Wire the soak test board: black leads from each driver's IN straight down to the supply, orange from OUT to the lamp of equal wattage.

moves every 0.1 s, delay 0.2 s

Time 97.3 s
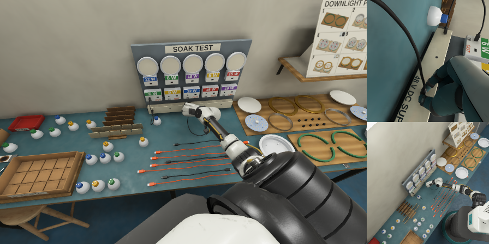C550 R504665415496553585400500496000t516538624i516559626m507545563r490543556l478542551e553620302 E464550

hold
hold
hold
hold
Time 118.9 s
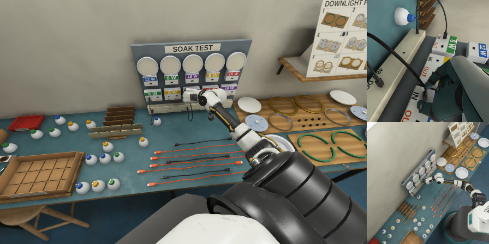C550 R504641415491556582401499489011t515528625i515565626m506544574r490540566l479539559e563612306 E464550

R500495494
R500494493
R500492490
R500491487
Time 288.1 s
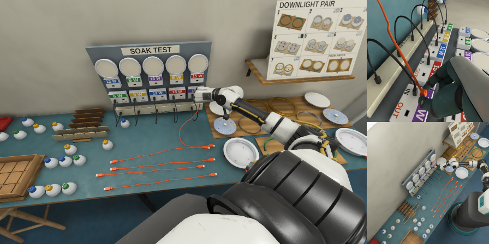C550 R518635409486555582401500484002t515536624i516560626m506545563r490543557l478542551e586594305 E464550

R501503503t500507498i501490497
R499499500500501500500
Rr499500500
R498498498
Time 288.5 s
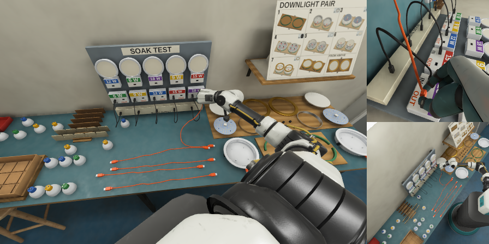C550 R523641413491555583401501489002t515535624i515560626m506545563r490543556l478542551e582598305 E464550

hold
R499498499500501500500t501509497i502489496
R499498501499504500500
R498497502498506500500
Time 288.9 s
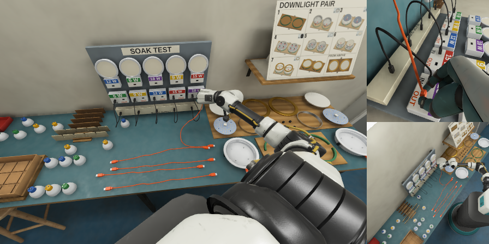C550 R522641413491555583401500490002t515535624i515560626m506545563r490543556l478542551e582599305 E464550

R498497502498507500500
R498497502499506500500
R498498502
R498498503500501500500
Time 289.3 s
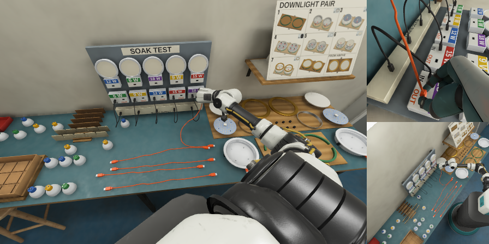C550 R522640414497557582400500497002t516535624i516560626m506545564r489543556l478542551e579602304 E464550

R499498505
R499498504
hold
Rt500511497m500500499
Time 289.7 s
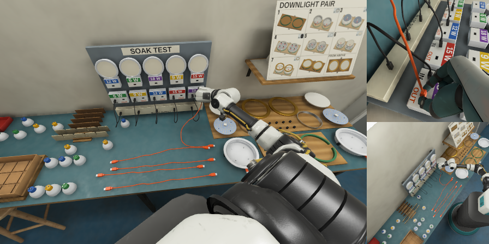C550 R522640416500557582400500500002t516535624i516559626m506545564r489543556l478542551e577604305 E464550

R499498500t500513496i502488496
Rt500511497i501490497
R499498499t500514496i502487496
R499498497t500515495i502484495
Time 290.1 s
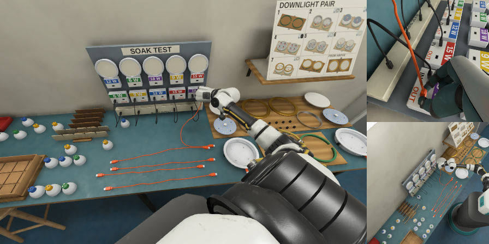C550 R522640417500557582400500500002t516535624i516559626m506545563r489543556l478542551e576604305 E464550

R499499496501498500500t501517494i503482494
R499499497502495500500t501511496i502488496
R499498500502495500500t501509497i502490497
R499498503
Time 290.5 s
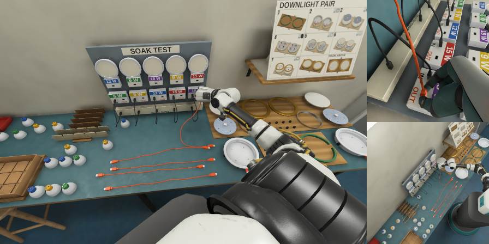C550 R522640416499556583400500499001t515536624i516559626m506545563r489543556l478542551e577603305 E464550

R498498504500499500500
Rt500511497i501488496
Rt501513496i502486495
Rt500515495i502484494
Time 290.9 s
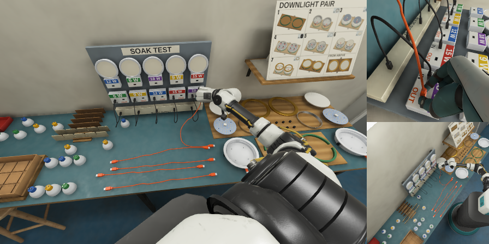C550 R522640417495555583400500494002t516536624i516560626m506545563r489543556l478542551e577602306 E464550

Rt501517494i503482494
R499499500t501520492i503480492
R499498497
R499498496501498500500
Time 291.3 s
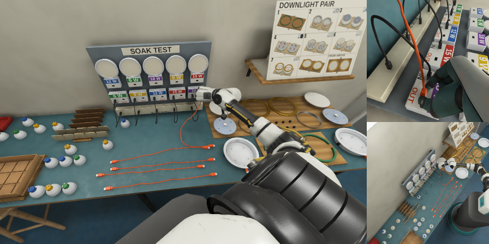C550 R522640417495555583400500494001t516536624i516559626m506545563r489543556l478542551e577602306 E464550

R499499497502496500500t501516494i503482493
R499499500503496500500t500510497i502488496
R498498503t500508498i502490497
R498497504t500510497
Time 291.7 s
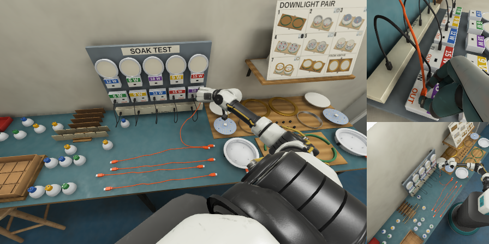C550 R522640416493554584400500491001t515536624i516559626m506545563r489543556l478542551e579601306 E464550

R498498503t500513496i502487496
Rt500515495i502486495
Rt500517494i502484494
Rt501519493i503482493
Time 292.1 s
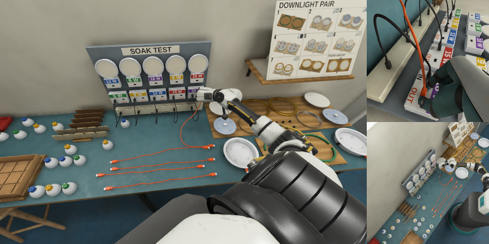C550 R522640418491553585401500489002t516535624i516559626m506545563r489543556l478542551e578601307 E464550

R499499503500500500500t502528488i505474488
R499499505500500502500t503531485i506470485
R499499506t503531485
R499499508500500501500i506469485
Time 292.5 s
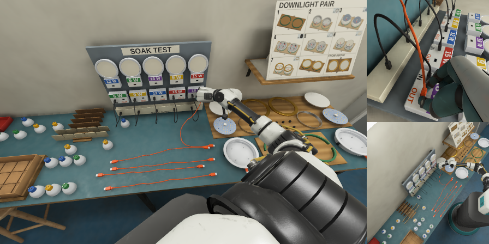C550 R522640418491553584401500489001t516536624i516558626m506545563r489543556l478542551e578601307 E464550

Rt502530486i506469484
hold
hold
R500500505
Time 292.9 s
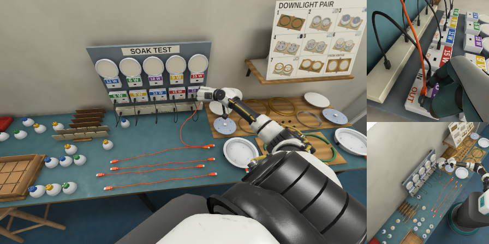C550 R522640419489553584401497489000t517537624i516559626m506545563r489543556l478542551e577601309 E464550

R501501504
R501501506
R500500509
R500499510
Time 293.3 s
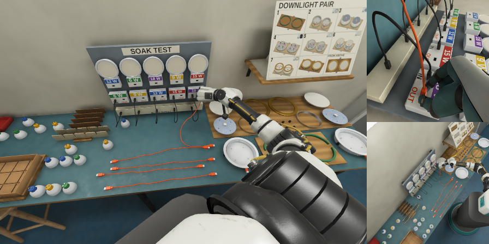C550 R522640419489553584401497489000t516537624i516559626m506545563r489543556l478542551e577601309 E464550

R499500508
R500499506
hold
hold
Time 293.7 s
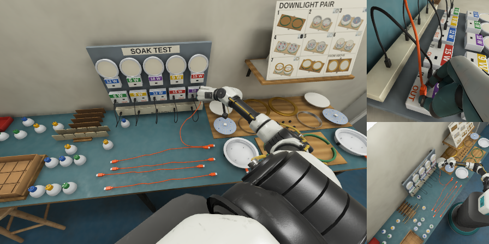C550 R522641420489553584401497489000t516537623i516559626m506545563r489543556l478542551e576601309 E464550

R500499504t501515494i503483493
R499499502t500501500i500499500
R499498501500500500500t500498500i499502500
R499498499t500496500i499503500
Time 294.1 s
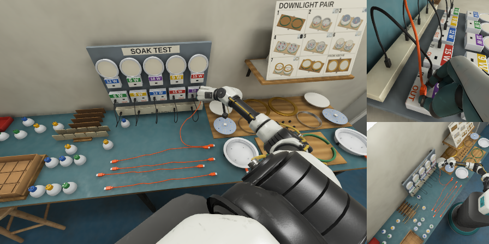C550 R522641420489553584401497489000t516537623i517560626m506545563r489543556l478542551e576601310 E464550

R498498498500500499500t499493500i499505499m500500502r500499502l500499501
R498498497t499493500i499505499m500497504r500498504l500499504
R498499494499500499500m500500505r500499503l500499503
R499500490498500499500t499498501i499501500m500498505r500499506l501499505
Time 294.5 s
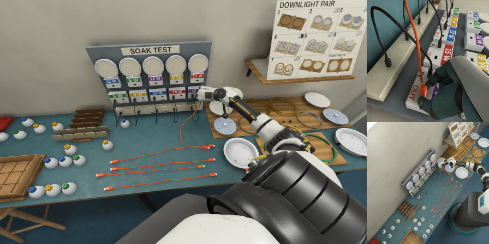C550 R522641419489553584401497488006t516533624i516563626m506545563r490543557l478541551e577600308 E464550

R498500488498501499500i500499500m500500507l501499504
R498500489499501499500i500498500r500499505l501499504
R498500493499500499500m500501504r500500502
Rr500500502
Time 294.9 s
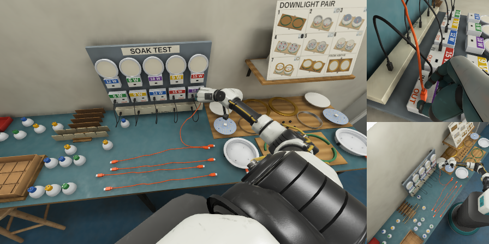C550 R522641416490555583401499489012t515528624i515567625m506543570r490541563l478540557e579600307 E464550

Rl500500501
hold
Rt500506500i500495500
hold
Rt500506500i500495500
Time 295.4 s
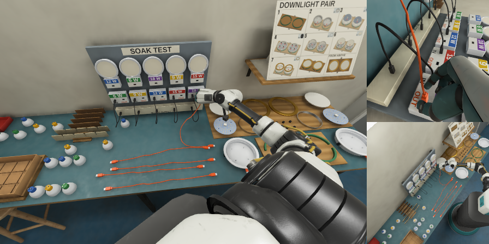C550 R522642415490556582401499489011t515528625i515565625m507544574r490540566l478539560e580600306 E464550

Rt500506500i500495500
Rt500504500i501495500
Rt501506498i501494498
Rt502518493i503483493m500500498r500500497l501500498
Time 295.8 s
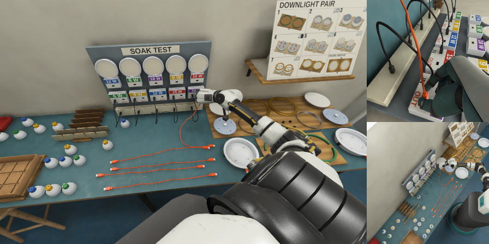C550 R522642415490556582401499489003t515534625i515560626m507544574r490540566l478539560e580600306 E464550

Rt503528487i505474487m500500497
Rt504530486i506472486m500500497r500500497l501501497
R499497500t504530486m500500497r500500497l501501497
R499496501t502527487m500500497
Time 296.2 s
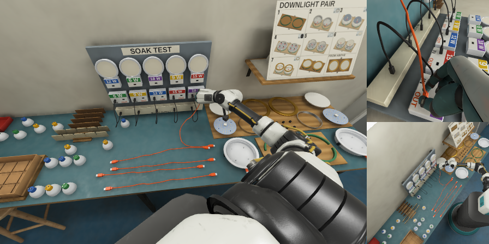C550 R522642415490556582401499489000t515537624i516557625m507544572r490540564l479539558e580600306 E464550

R500496503m500500497r500500497l500500498
R500497505m500500497r500500497l500500498
R499498507
R499498508i506473486m500500497r500501497l500501498
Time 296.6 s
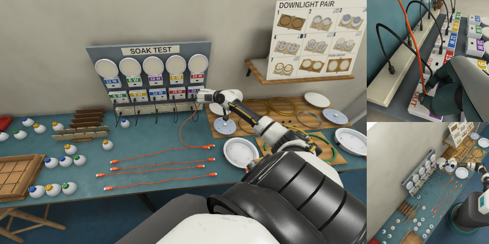C550 R522641415490556582401499489000t518540623i516557625m507544568r490540561l479540555e580600306 E464550

R499498507
R499498509m500500497l500501498
R499498511
R499498512m500501498r500501499l500501499
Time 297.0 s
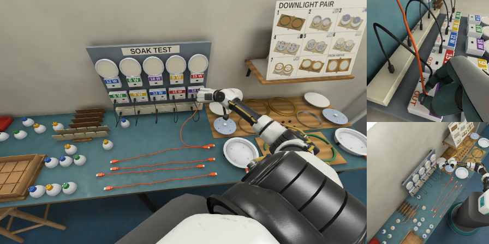C550 R522641416490556582401499488000t518540623i516556624m507544565r490541558l478541553e579600308 E464550

R499498512
hold
R499498512
hold
